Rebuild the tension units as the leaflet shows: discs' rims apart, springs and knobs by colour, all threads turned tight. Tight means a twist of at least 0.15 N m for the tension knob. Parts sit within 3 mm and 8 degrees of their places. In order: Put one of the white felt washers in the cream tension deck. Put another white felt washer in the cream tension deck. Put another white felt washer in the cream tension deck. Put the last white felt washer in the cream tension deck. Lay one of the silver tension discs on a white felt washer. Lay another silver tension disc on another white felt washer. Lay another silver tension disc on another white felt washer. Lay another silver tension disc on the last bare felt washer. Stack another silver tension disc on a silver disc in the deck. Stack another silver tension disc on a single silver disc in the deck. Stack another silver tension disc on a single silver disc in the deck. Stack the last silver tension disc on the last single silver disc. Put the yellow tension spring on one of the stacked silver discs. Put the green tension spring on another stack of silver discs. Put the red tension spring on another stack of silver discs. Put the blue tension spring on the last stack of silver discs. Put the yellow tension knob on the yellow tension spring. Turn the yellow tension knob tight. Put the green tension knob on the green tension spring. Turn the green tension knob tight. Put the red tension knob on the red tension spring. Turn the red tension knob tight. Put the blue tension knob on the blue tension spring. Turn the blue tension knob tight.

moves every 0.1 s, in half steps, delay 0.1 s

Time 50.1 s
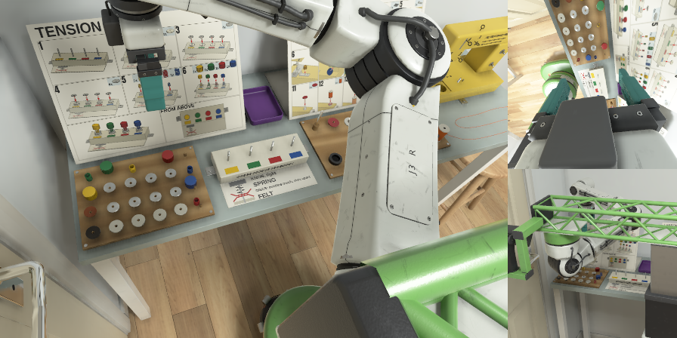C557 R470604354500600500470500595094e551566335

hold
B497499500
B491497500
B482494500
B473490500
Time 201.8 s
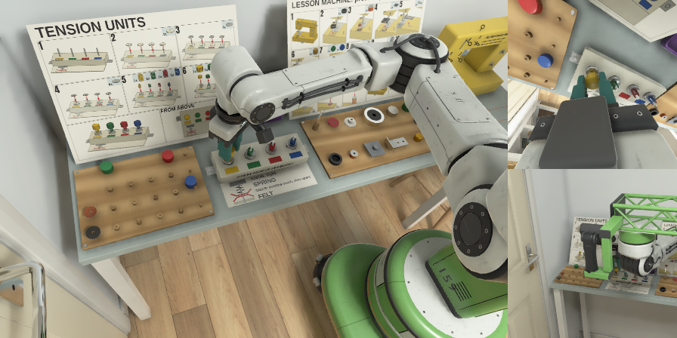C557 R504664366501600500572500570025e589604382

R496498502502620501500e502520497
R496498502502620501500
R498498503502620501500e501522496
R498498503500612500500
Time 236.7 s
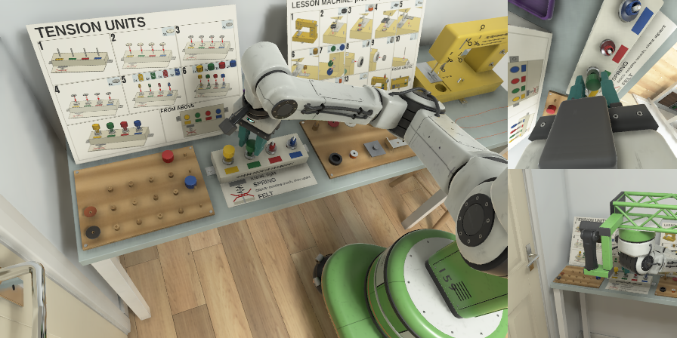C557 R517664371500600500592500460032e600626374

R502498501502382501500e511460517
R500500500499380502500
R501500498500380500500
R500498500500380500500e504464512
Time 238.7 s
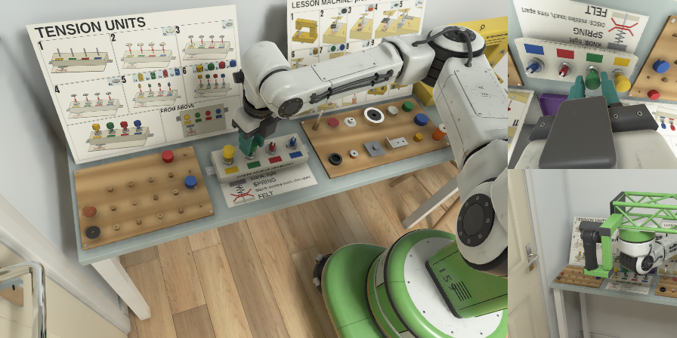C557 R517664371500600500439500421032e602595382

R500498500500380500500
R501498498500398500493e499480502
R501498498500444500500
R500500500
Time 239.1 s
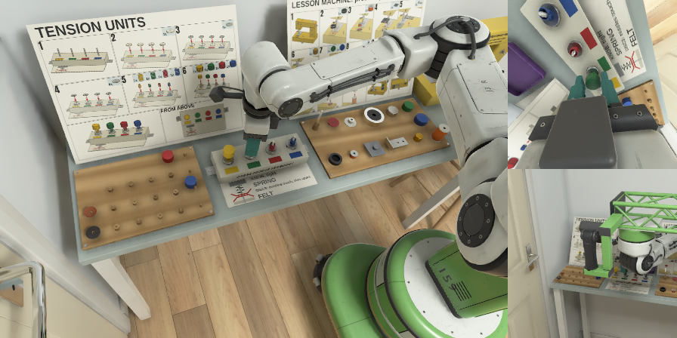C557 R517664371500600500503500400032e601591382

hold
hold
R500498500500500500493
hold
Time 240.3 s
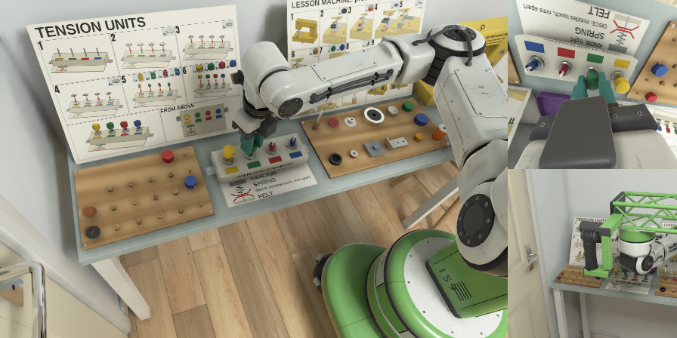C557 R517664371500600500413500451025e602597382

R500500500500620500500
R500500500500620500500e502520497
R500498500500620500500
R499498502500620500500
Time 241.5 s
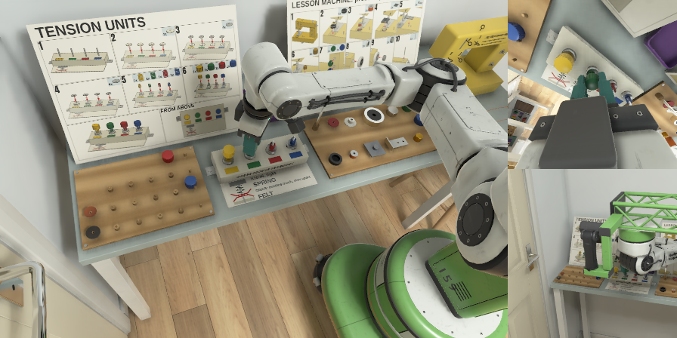C557 R517664371500600500556500583025e603615378

R498498503500622500500
R498498503500620500500e495530490
R498498503500620500500
R498498503500620500500e493534488
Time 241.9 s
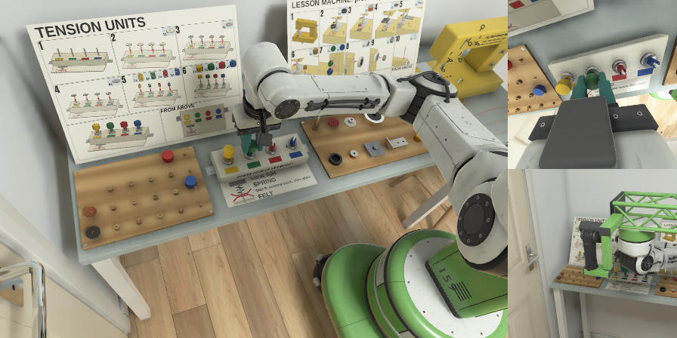C557 R517664371500600500600500508025e602622376

R498498503500620500500
R499498502500602500500e493528488
R499498502500556500500
hold
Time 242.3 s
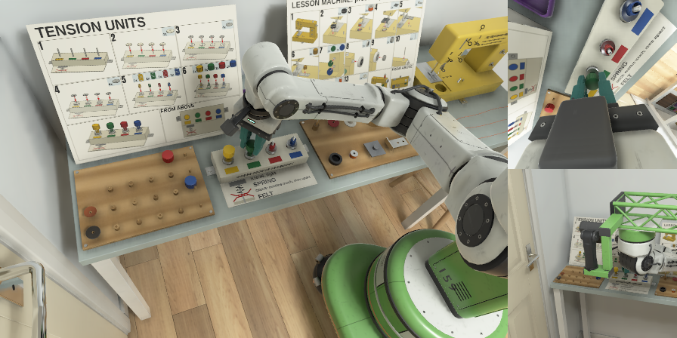C557 R517664371500600500582500443025e600627373

R499498502500502500500
hold
hold
R499498502500500500510
R499498502500500500507
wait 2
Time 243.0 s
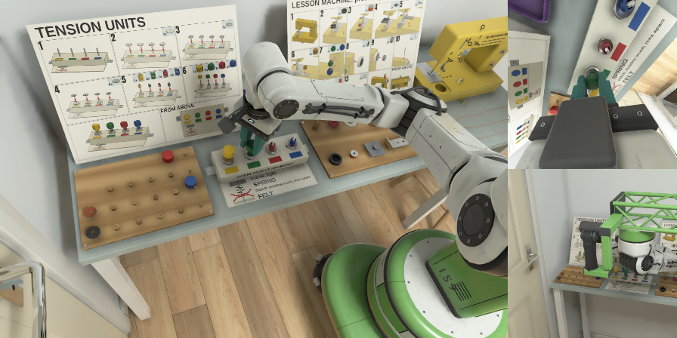C557 R517664371500600500581500441025e600628373

hold
R500500500
R500500500500480500500
R500500500500434500500
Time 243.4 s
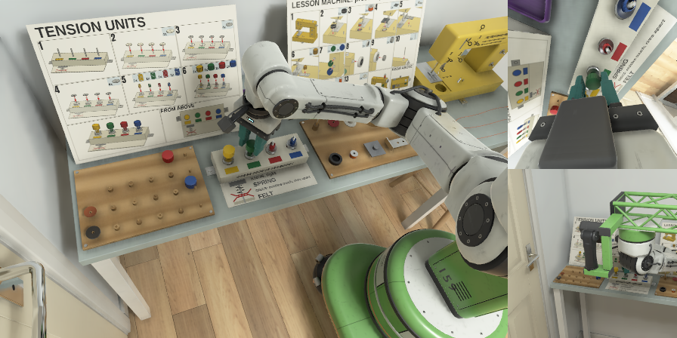C557 R517664371500600500582500443032e600627374

R502500501502396501500e507466514
R500500500502382501500
R500498500500380500500e506462513
R501498498500380500500
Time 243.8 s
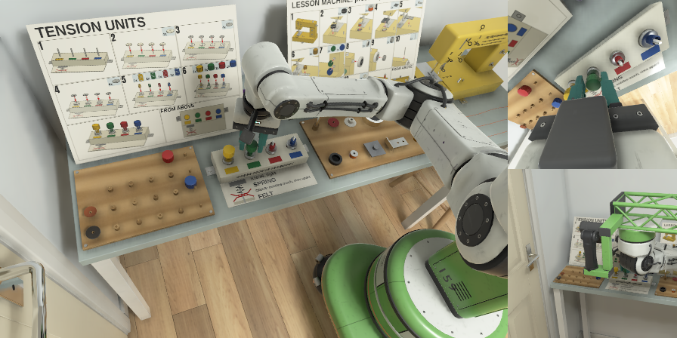C557 R517664371500600500599500514032e602620376

R502498501500380500500e504464512
R500500500500380500500
R500500500500380500500e501466510
R501500498500380500500
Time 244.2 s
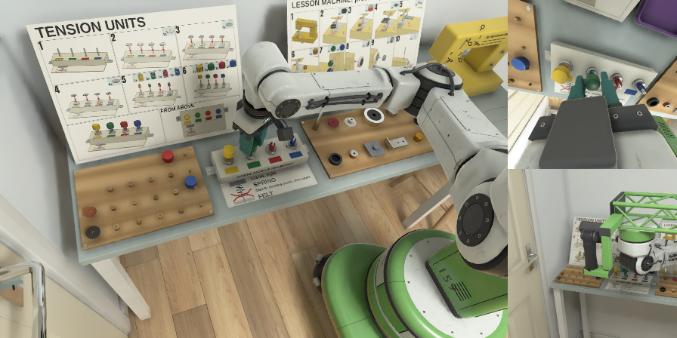C557 R517664371500600500551500586032e603613379

R500500500500380500500
R500498500500380500500e500470507
R500498500500380500500
R500498500500380500500
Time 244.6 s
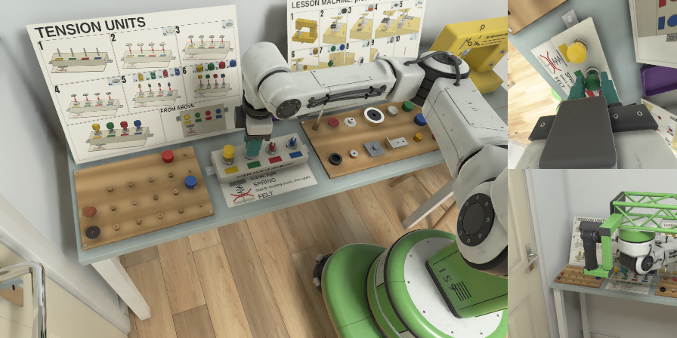C557 R517664371500600500465500594032e603606380

R500500500500380500500e501472506
R500500500499380502500
R500498500499380502500
R500500500500380500500e499474504
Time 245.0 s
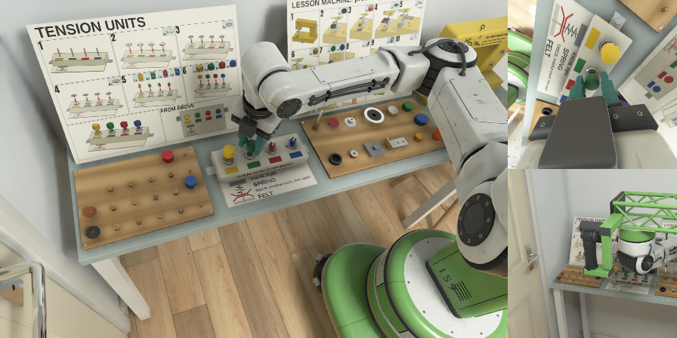C557 R517664371500600500405500531032e603601381

R500500500502380501500
R500500500500380500500
R500498500500380500500
R500498500500380500500e498472503
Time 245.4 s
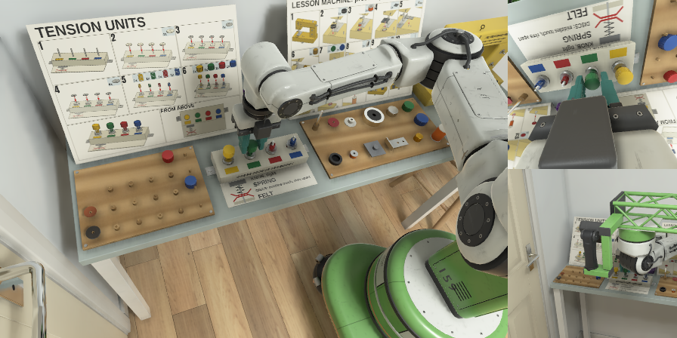C557 R517664371500600500416500445032e602596382

R501500498500380500500
R500500500500380500500
R500500500499398502493
R502498501499444502500
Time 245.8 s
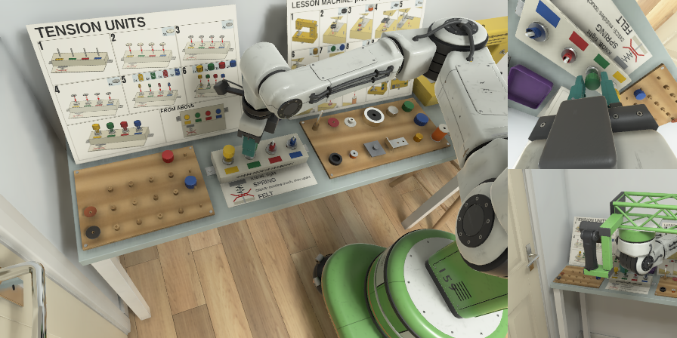C557 R517664371500600500489500401032e601592382

hold
hold
R498500499500500500493
hold
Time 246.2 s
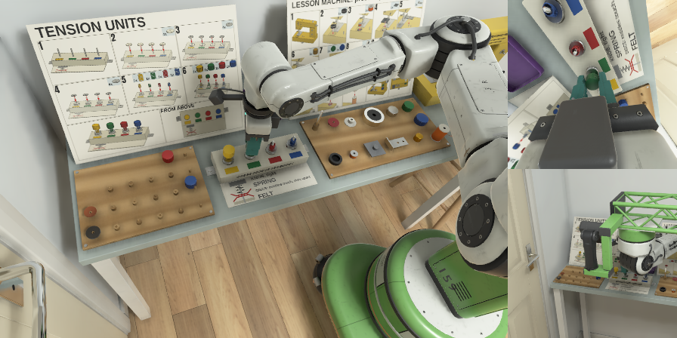C557 R517664371500600500504500400026e602592382

R499500502500520500493
R499500502500566500500e500502500
R499500502500604500500
R499500502500618500500
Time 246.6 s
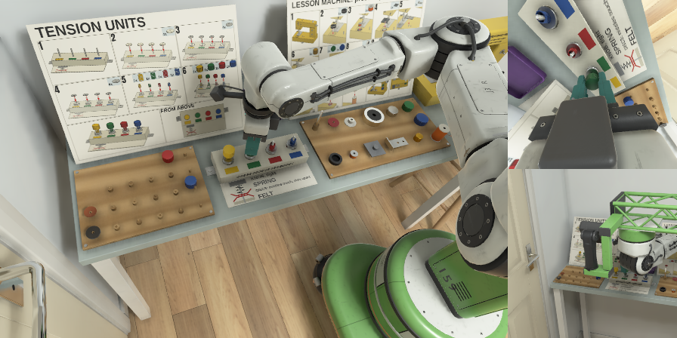C557 R517664371500600500473500404025e602593382

R499500502501622498500
R499500502501622498500
R499500502500622500500
R499500502500622500500e499520497
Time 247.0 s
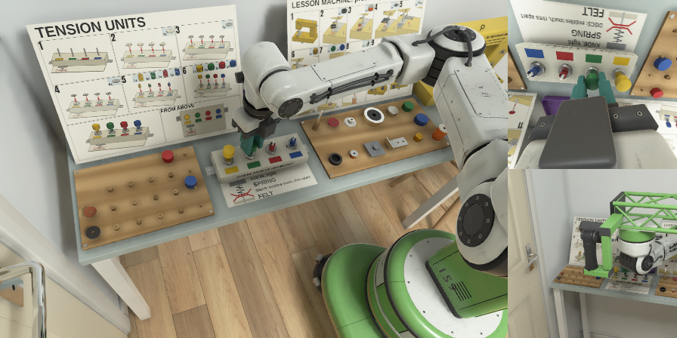C557 R517664371500600500408500460025e603599382

R499500502501622498500
R499500502501622498500
R499500502500622500500e498522496
R499500502500622500500
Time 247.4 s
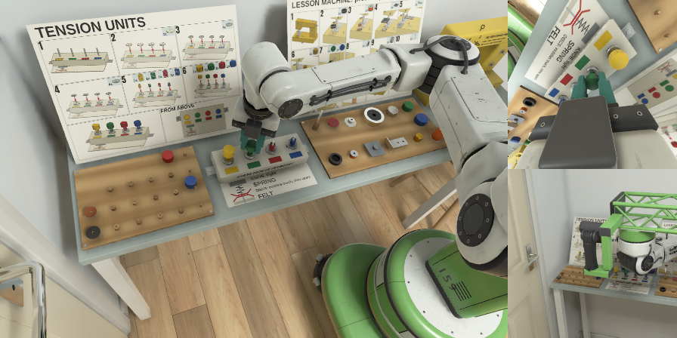C557 R517664371500600500411500546025e603603381

R499500502500624500500
R499500502500624500500
R499500502500622500500e499526494
R499500502500622500500
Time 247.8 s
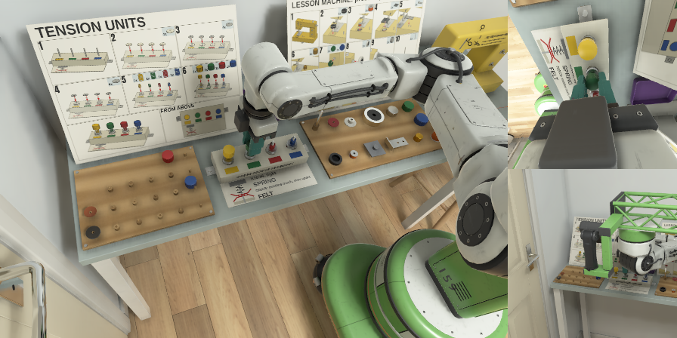C557 R517664371500600500481500598025e603609380

R499500502500622500500
R499500502500622500500e498530492
R499500502500622500500
R499500502500622500500
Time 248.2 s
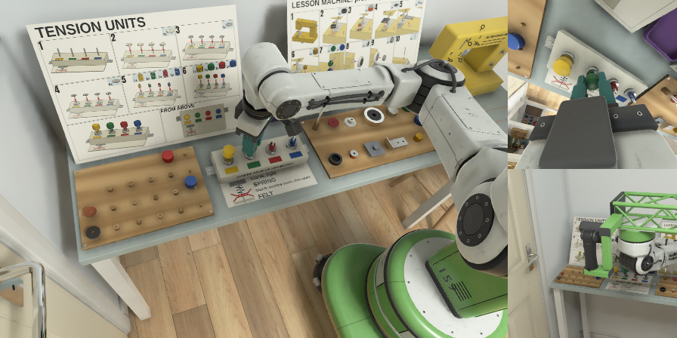C557 R517664371500600500564500577025e602616378

R499500502500622500500e495532490
R499500502500624500500
R499500502500624500500e494534487
R499500502500622500500
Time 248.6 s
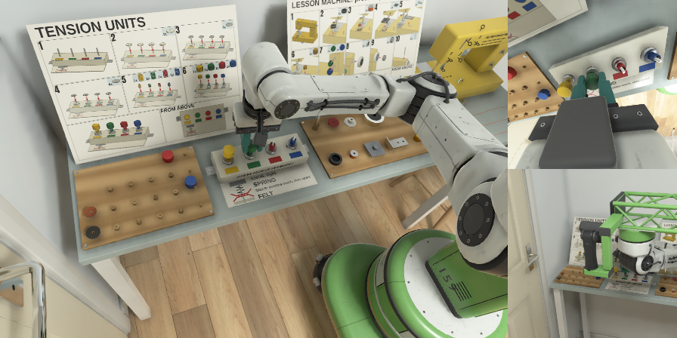C557 R517664371500600500600500497025e601623375

R499500502500604500500
R499500502500558500500
hold
hold
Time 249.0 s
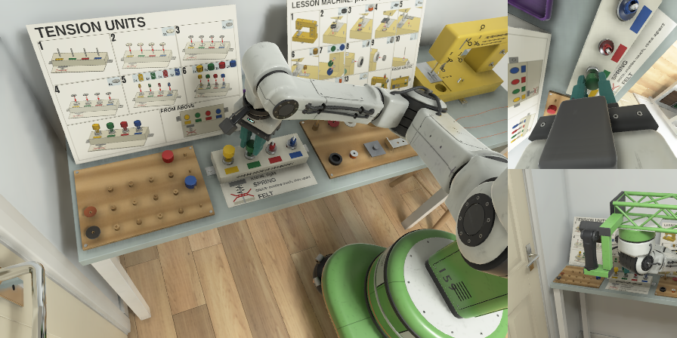C557 R517664371500600500582500443025e600628373

R499500502500502500510
R499500502500502500507
hold
hold
hold
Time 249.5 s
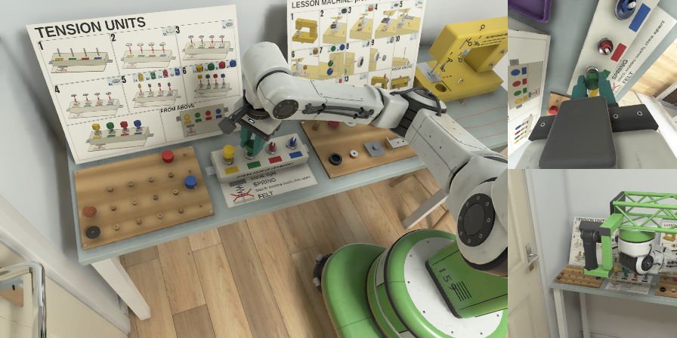C557 R517664371500600500582500442034e600628373

hold
R500498500500498500500
R500498500500460500500e503480509
R500500500502412501500
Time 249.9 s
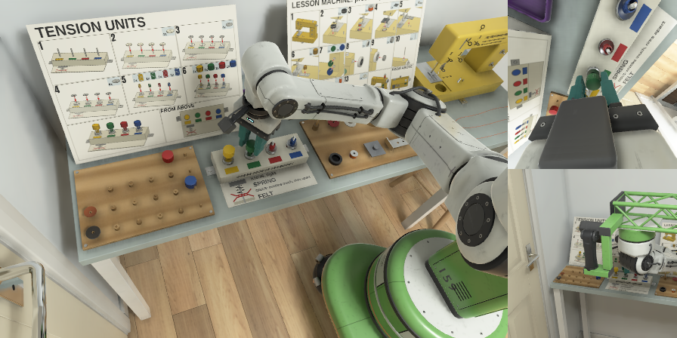C557 R517664371500600500588500452032e600626374

R500500500502386501500e509462515
R500498500500382500500
R502498501500380500500
R500500500500380500500e507466512
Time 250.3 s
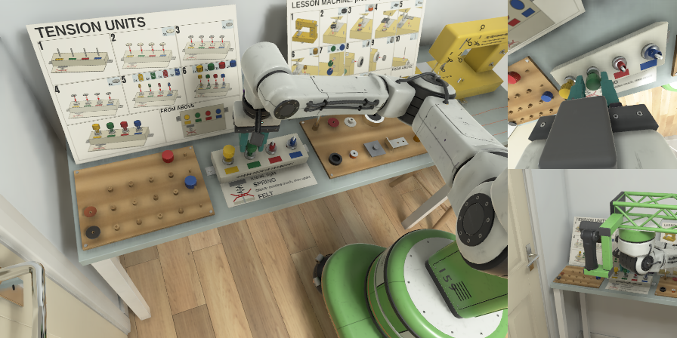C557 R517664371500600500593500536032e602619377

R501500498500380500500
R501500498500380500500
R500500500500380500500e503466509
R500498500500380500500
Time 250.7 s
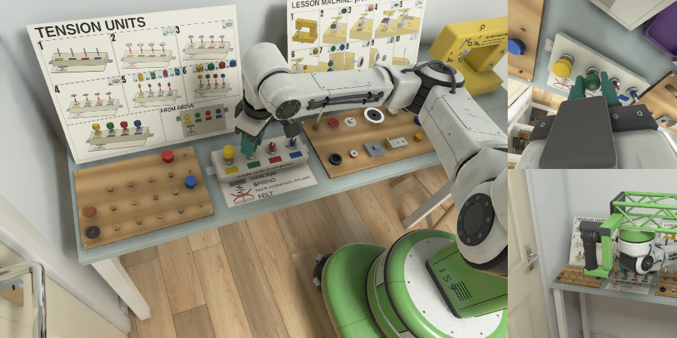C557 R517664371500600500531500595032e603612379

R500498500500380500500
R500500500500380500500e500470507
R500500500500380500500
R502500501500380500500
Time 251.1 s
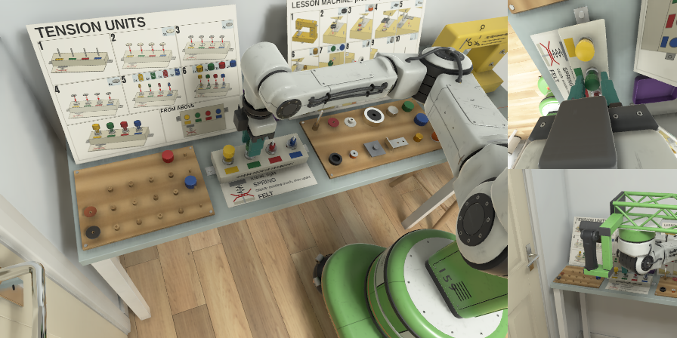C557 R517664371500600500445500583032e603605380

R500498500500380500500
R500498500500380500500e501470506
R500500500500380500500
R500500500500380500500
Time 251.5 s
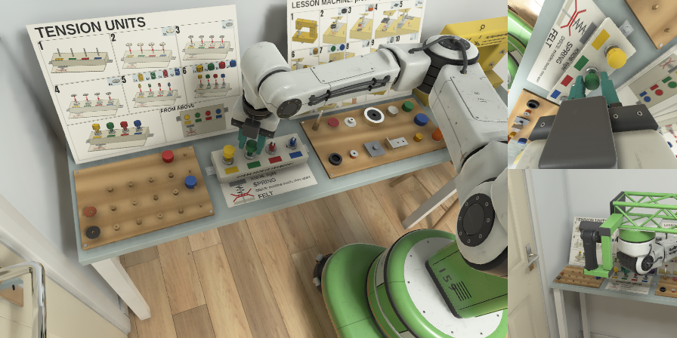C557 R517664371500600500400500509032e602600381

R500498500499380502500
R500498500499380502500e501474503
R500500500500380500500
R500500500500380500500
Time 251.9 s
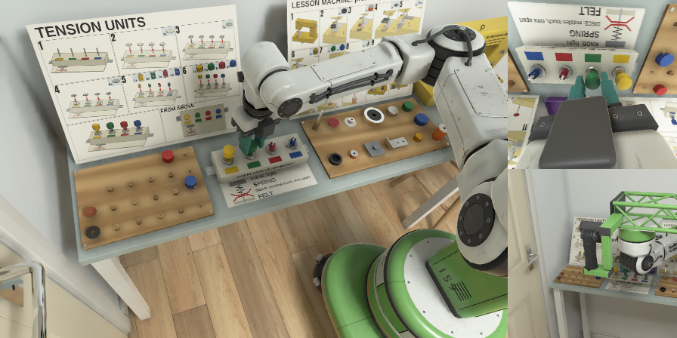C557 R517664371500600500431500428032e602595382

R501500498500380500500
R501500498499384502493e499478502
R500500500499420502500
R500498500500468500500
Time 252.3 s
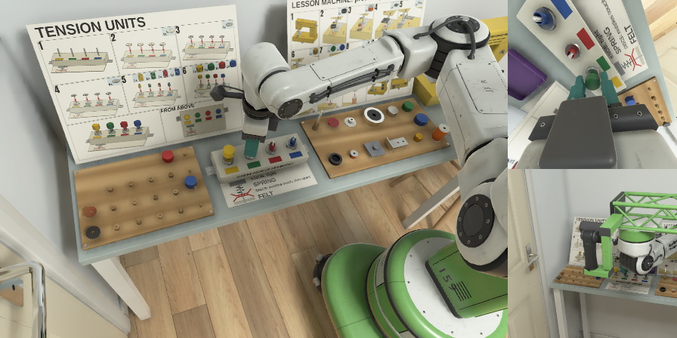C557 R517664371500600500501500400032e601591382

R500498500500494500500
hold
R502498501500500500493
hold
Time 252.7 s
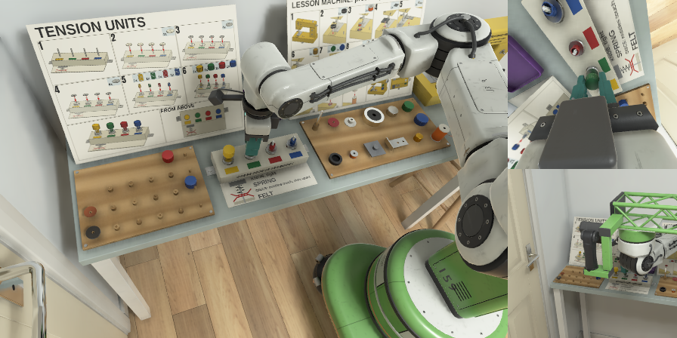C557 R517664371500600500504500400025e601591382

R502498501500500500493
R500498500500504500504
R500498500500540500500
R500500500500588500500
R502500501500614500500
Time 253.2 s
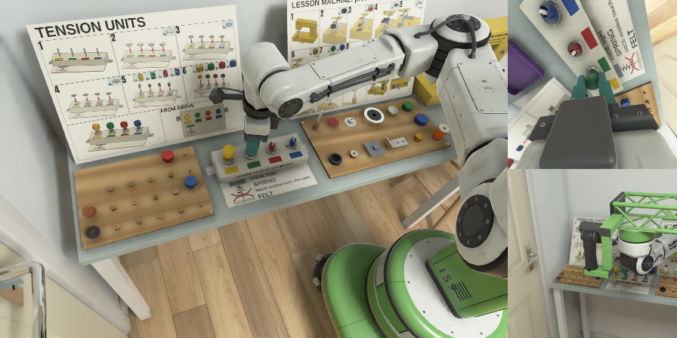C557 R517664371500600500483500401025e602593382

R500498500500620500500
R500498500501620498500e501518498
R500500500501620498500
R500498500500620500500e504516498
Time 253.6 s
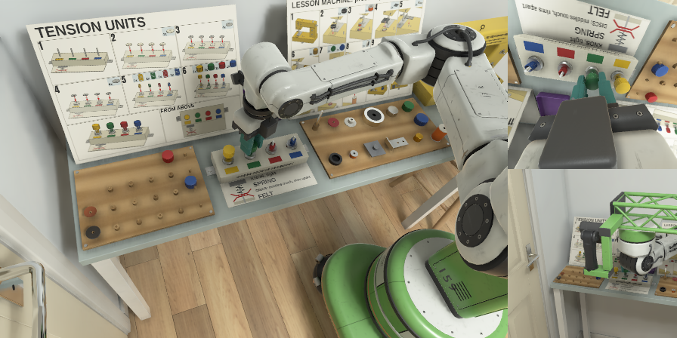C557 R517664371500600500413500451025e603598382

R500498500500620500500
R500498500500620500500
R498498499500620500500e499520497
R498498499498620499500
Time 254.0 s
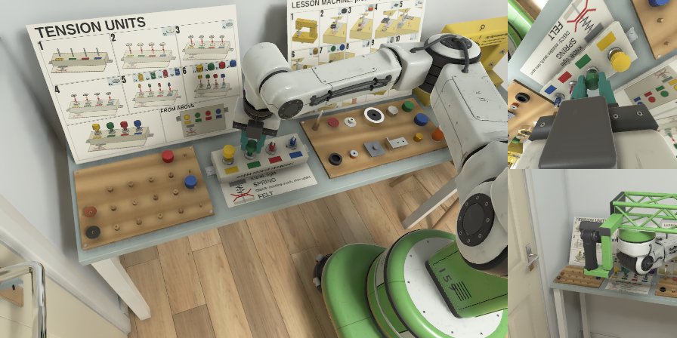C557 R517664371500600500407500537025e603602381

R497500501498620499500
R497498501500620500500
R497498501500620500500e501522496
R497498501500620500500
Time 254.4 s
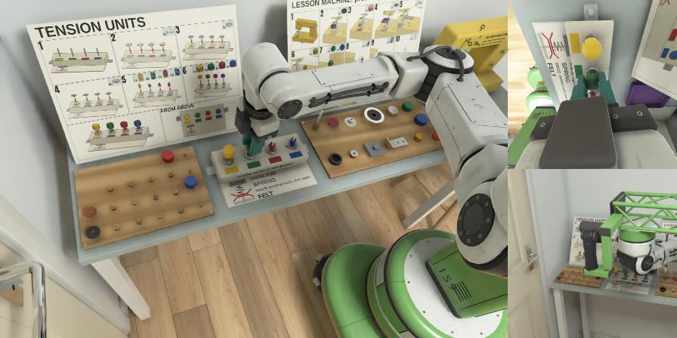C557 R517664371500600500471500596025e603608380

R497498501500620500500
R497498501500620500500
R496498502499620502500e498530492
R496498502499620502500
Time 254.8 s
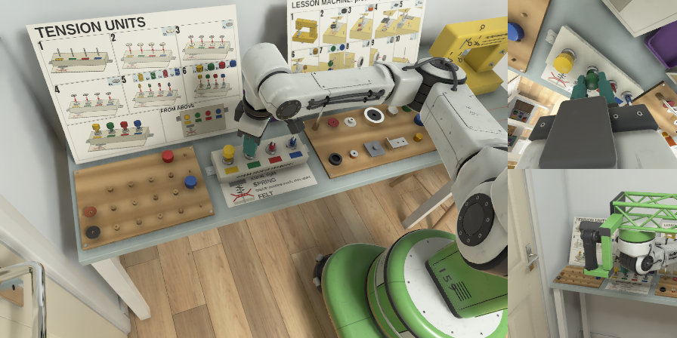C557 R517664371501600500556500583025e603615378

R496498502500622500500
R498498503502622501500e495532490
R498498503502620501500
R498498503502620501500e494534487
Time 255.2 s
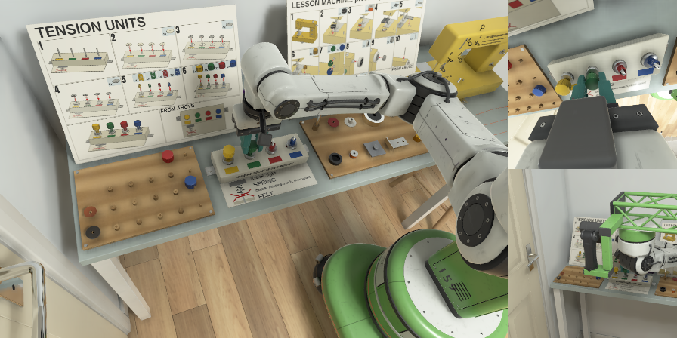C557 R517664371500600500600500508025e602622376

R498498503500618500500
R498498503500580500500
R498498503502532501500
hold
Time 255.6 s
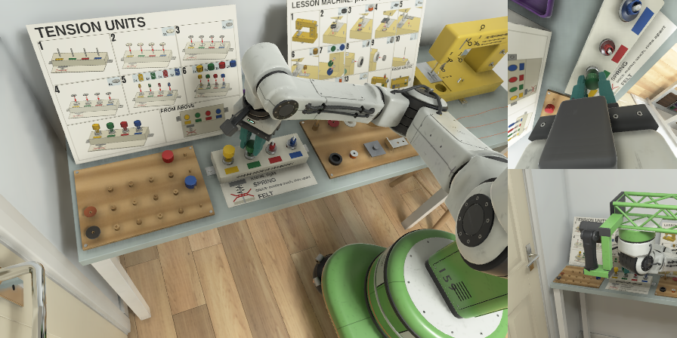C557 R517664371500600500582500443025e600628373

hold
R499498502500500500510
R499498502500500500507
hold
hold
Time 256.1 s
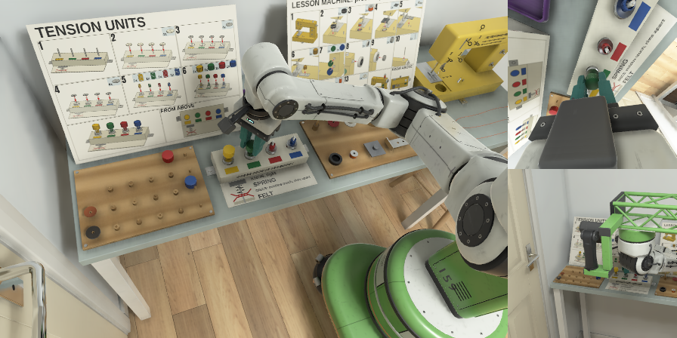C557 R517664371500600500581500441029e600628373

R499500502
hold
R500500500500496500500
R500500500502460501500e505480508
